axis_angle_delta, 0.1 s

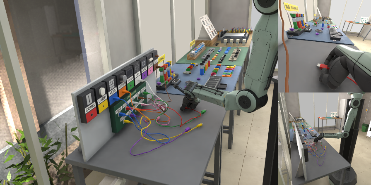R 159 -550 848, 24 -40 -88, -86 -52 0, 2, tips 23 40 128, 24 70 131, 8 52 81, -13 48 72. Base. Camera 825 767 1550, -26 -89 -36, -95 31 -8

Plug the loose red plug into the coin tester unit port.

position: 0.0 0.0 -0.2; rotation: 0.99 0.13 -0.05 0.1; gripper: 0.0; thumb: 0.2 1.7 -0.8; index: 0.4 -1.7 -1.0; middle: 0.0 0.0 -0.3; ring: 0.0 0.1 -0.3
base: 0.0 0.0 0.0
